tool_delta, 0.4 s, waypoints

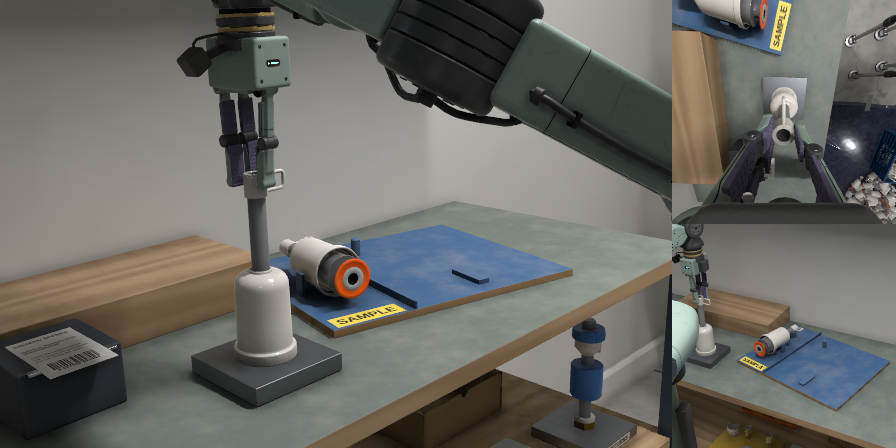R -98 171 887, 0 100 1, 71 1 -71, 25. Camera 421, -1 26 97, 100 4 0

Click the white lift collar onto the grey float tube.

R500500511500500500521
